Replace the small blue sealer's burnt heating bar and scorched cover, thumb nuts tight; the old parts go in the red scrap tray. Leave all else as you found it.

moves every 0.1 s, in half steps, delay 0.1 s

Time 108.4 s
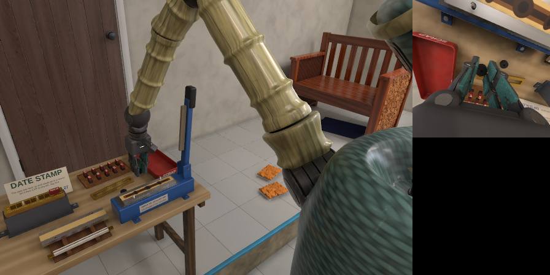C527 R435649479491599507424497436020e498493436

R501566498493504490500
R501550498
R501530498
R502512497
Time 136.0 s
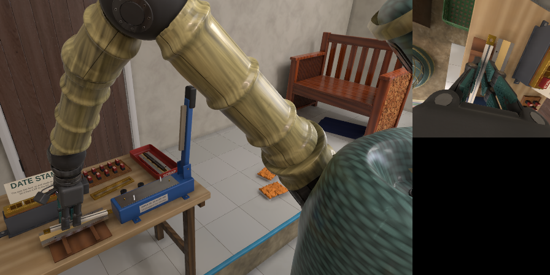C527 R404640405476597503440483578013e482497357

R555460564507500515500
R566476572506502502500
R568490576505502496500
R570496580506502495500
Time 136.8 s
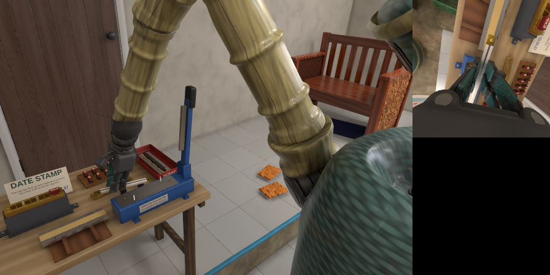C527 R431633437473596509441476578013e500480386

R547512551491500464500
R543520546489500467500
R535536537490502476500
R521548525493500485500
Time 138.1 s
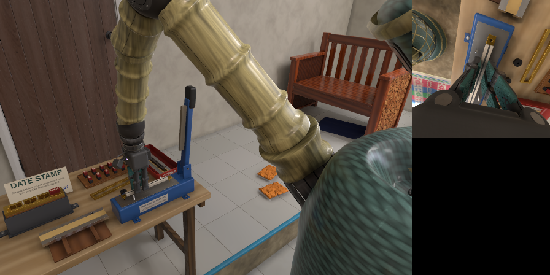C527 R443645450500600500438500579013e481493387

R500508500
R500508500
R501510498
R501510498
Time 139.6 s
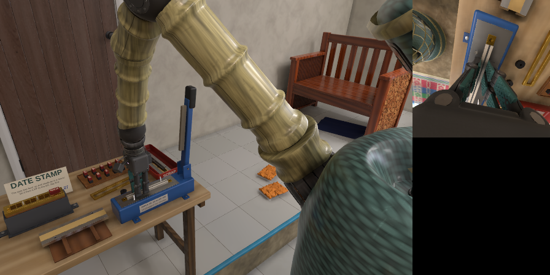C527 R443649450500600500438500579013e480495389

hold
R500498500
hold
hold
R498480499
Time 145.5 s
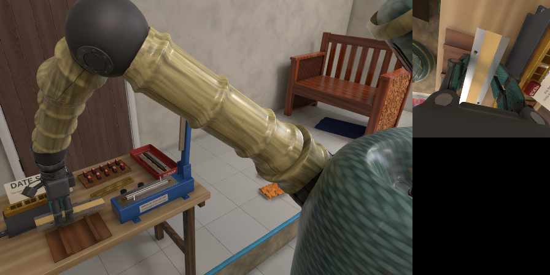C527 R390646418486599503439489579055e469509361

R548446530507500527500
R567458541507500515500
R583470550
R589486552504500495500
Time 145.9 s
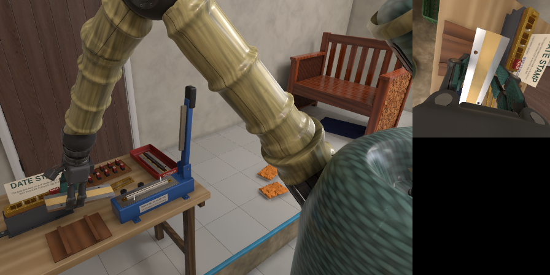C527 R400634424466594508443473578055e485491374

R592496554505500494500
R592500554503502492500
R590498553501502488500
R579500545496500478500
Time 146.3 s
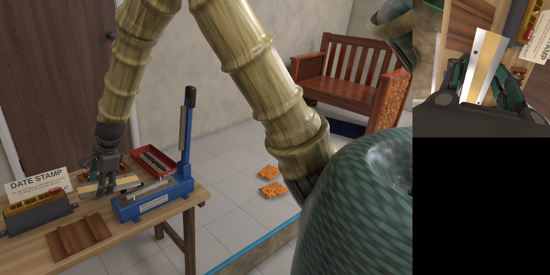C527 R419633436469594510443473577055e495483384

R568502539492500467500
R561506534490502463500
R558512532487502466500
R549526528490500476500
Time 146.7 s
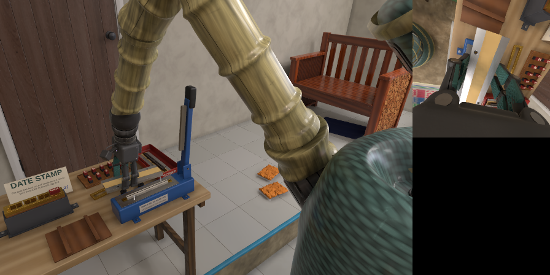C527 R435633445488599505439489578055e491486380

R534538522496500485500
R517538510499500492500
R506528502
R501514498
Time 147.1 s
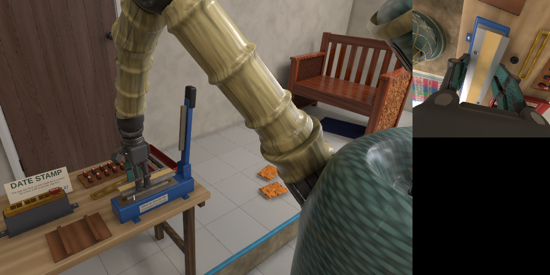C527 R443641450500600500438500579055e483492383

R500504500
hold
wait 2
R501500498
R501502498
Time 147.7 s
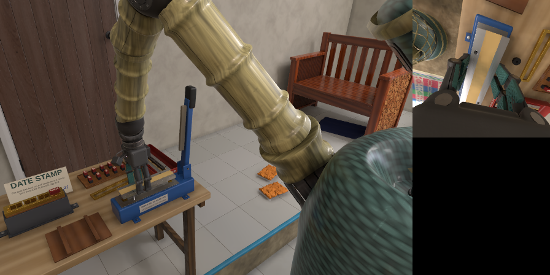C527 R443643450501600500438500579055e482493384

R501506498
R500508500
R500508500
R500508500
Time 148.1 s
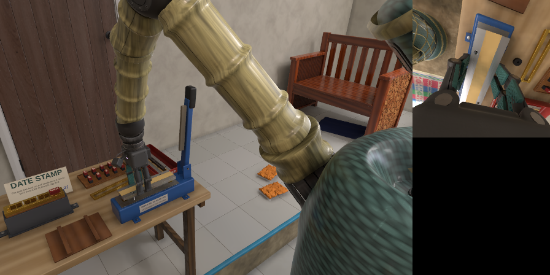C527 R443644450501600500438500579055e481493385

R501508498
R501508498
R501508498
R501510498
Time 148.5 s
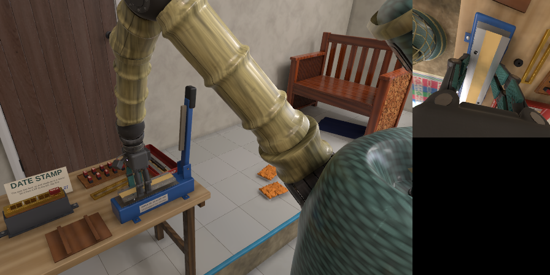C527 R443646450501600500438500578055e480494386

R501510498
R501508498
R501508498499502502500
R501508498
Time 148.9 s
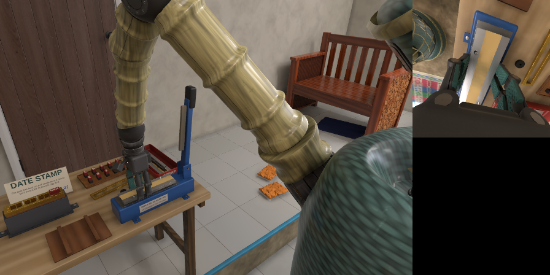C527 R443648450501600500438500579055e479495388

hold
R501498498500500500500
hold
hold
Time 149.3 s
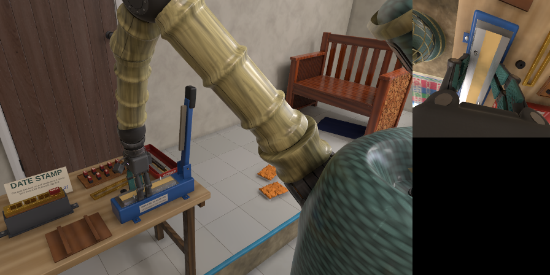C527 R443649450500600500438500579055e479495389

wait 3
R500500500500500500510
hold
hold
R501498498
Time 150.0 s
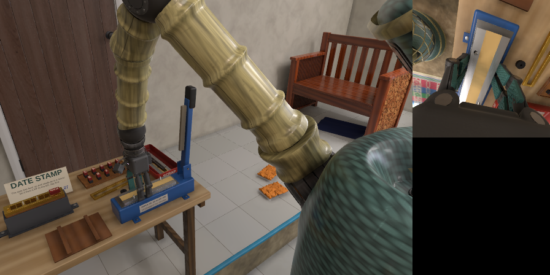C527 R443649450500600500438500578066e479495389

R501498498
hold
hold
R500480500
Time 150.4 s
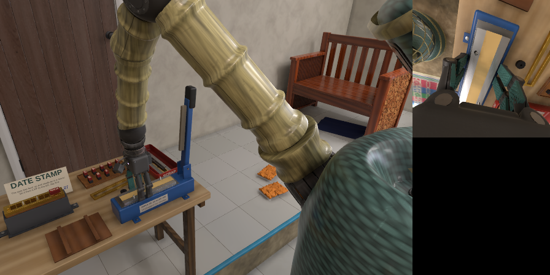C527 R443649450500600500438500579066e479495389

R499456502502496501500
R497438510507476507500
R497436525513452517500
R496452544519436521500
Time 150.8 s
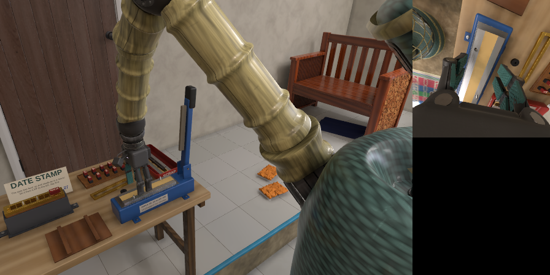C527 R442641451497600502432496574066e485490387

R491474557526430522500
R486490567531418515500
R486502571535408506500
R489520571534404495500
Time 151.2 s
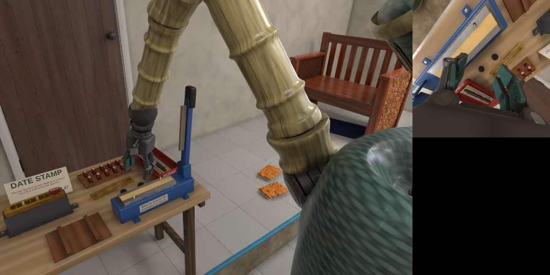C527 R440634463478597514407475527066e503480407

R490538565532408486500
R492552546526420484500
R494556525519436487500
R500546510514456491500
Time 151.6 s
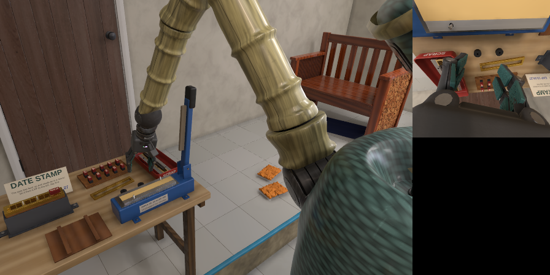C527 R438641476473594519411483458066e504485427

R502532504509474494500
R501514498504488498500
R501504498
hold
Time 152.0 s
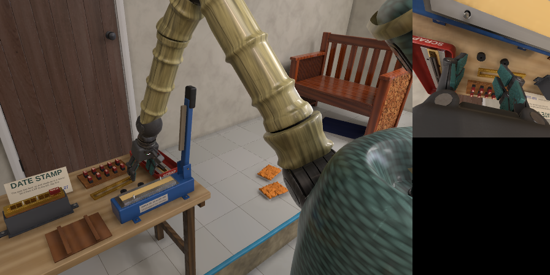C527 R438649478473594520423491437066e500489432

hold
hold
R499508502496500495470
R496516502493500490500
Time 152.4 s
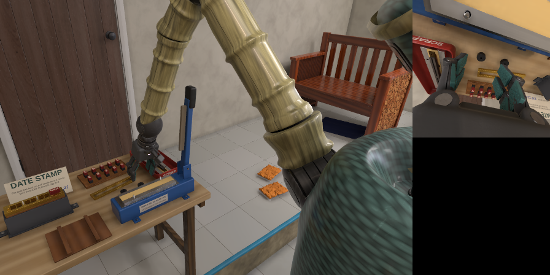C527 R438649478473594520423491437066e500490432

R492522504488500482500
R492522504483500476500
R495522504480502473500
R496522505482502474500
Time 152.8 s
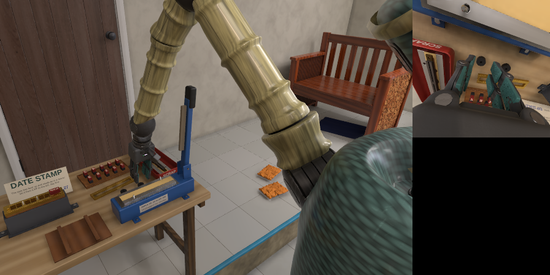C527 R436653478485598511422495438036e495494435

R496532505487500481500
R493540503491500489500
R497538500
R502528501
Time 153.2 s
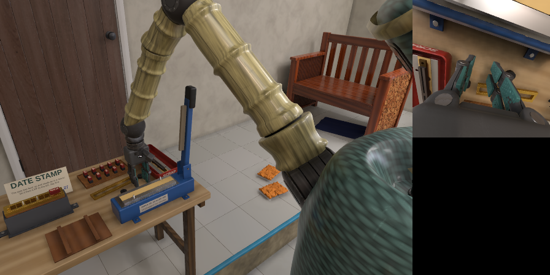C527 R435660479500600501421500438036e489502440

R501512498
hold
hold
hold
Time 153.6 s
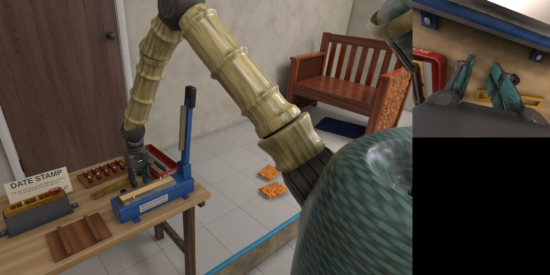C527 R435664479500600500421500438036e487505442

hold
R500480500
R500462500500504500500
R499454512503524502500e516474482
R498460523505548506500e507480473
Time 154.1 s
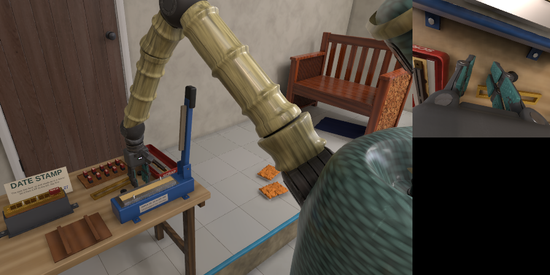C527 R435661480500600500421500439036e488502441

R495472531507572515500
R494480533509586521500
R494484533508592526500
R497484532508592530500
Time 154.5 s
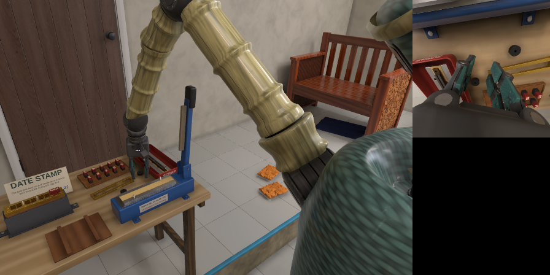C527 R434654486492599506402493484036e489499434

R497486532504588532500
R498486530499582532500
R497486528497570528500
R497488525496556522500
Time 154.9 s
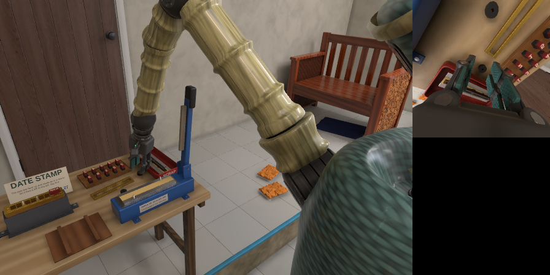C527 R433651493478596518417472547036e489497431

R497490518495540514500
R498492513496526509500
R498496506499512504500
hold
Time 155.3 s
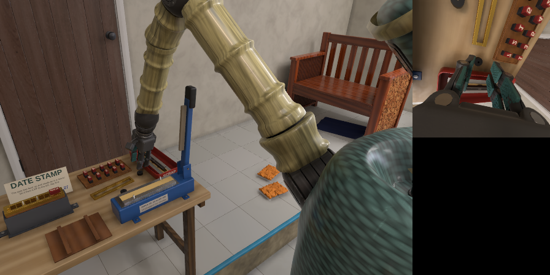C527 R432649497473594522440466572036e490496431

R501498498500500500500
hold
hold
hold
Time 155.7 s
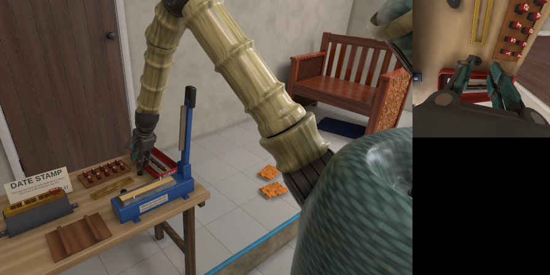C527 R432649498473594523442466574036e490496431

R496508502496500495500
R494516505491500489500
R491520506486500482500
R494520505482500477500
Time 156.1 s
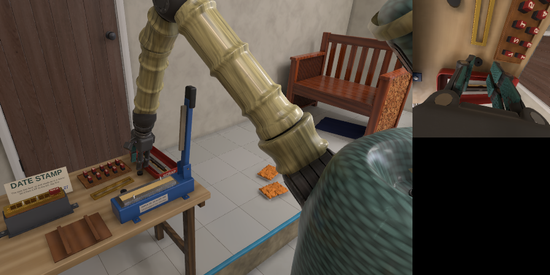C527 R431651498478596518440472575036e485499429

R495520504479500475500
R495522504479500475500
R494532505482500480500
R494540505489500487500
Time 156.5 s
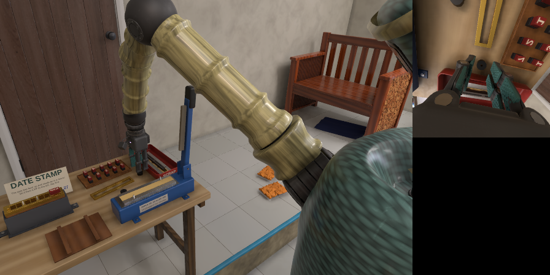C527 R430657499497600503437495577036e471511423

R498538503
R501528498
R501512498
R501502498
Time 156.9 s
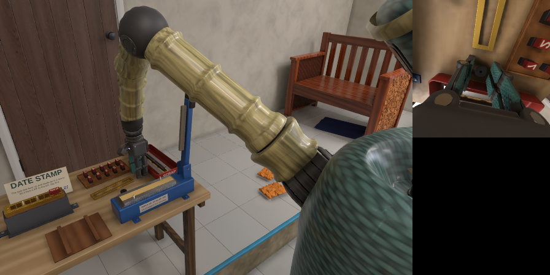C527 R429664500500600500436500577036e466519426

hold
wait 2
R501498498500500500478
R503498500
hold
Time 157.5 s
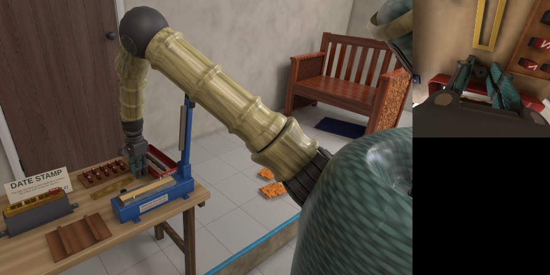C527 R429664500500600500436500577035e466519427

hold
hold
R500498500500500500492
hold
